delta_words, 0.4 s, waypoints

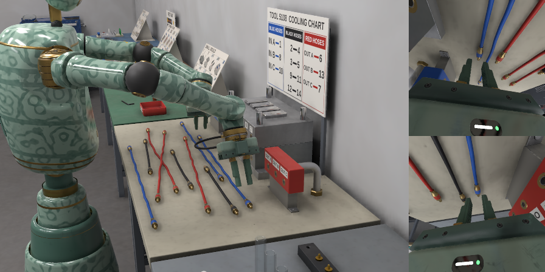R 92 589 1332, 14 90 -41, 95 -1 31, 23. L -36 595 1901, -5 91 42, -99 1 -14, 23. Base. Camera 656, -1 32 95, 100 4 0

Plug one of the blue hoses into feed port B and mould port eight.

R right 1 down 2 near 18 cw 5 tipleft 1 L left 4 down 1 away 6 ccw 5 B500500500
